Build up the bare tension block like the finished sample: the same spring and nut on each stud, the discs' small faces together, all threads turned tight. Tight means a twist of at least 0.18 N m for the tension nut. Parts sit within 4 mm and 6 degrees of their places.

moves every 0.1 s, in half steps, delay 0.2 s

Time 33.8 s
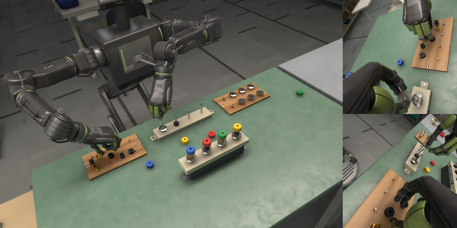C543 R426675398500600500585500553030t515524624i523569625m506569625r490540566l478539560e354623433 L474659424502599516530484594017t515469624i524438625m506438625r490457555l478458550e527618500

L500498500512500497500
hold
hold
hold
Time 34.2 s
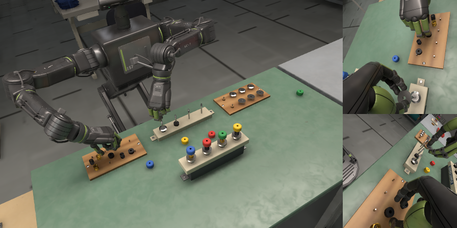C543 R426675398500600500585500553030t515524624i523569625m506569625r490540566l478539560e354623433 L474659423504597525530474592017t515469624i524438625m506437625r490457555l478458550e522618496

R502504504 L502502504500500500500
R502512504e504498498 L501508502
R499522503e504492500 L501514502
R501526502e504500498 L500518504
R502522504 L500520504
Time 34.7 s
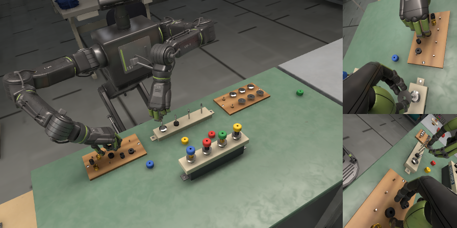C543 R426677398500600500585500553030t515524624i523569625m506569625r490540566l478539560e354622433 L474661423504597526530474592017t515469624i524438625m506437625r490457555l478458550e522619496

R501516502 L501520502
R499510503 L501516502
L502512504
L500510504
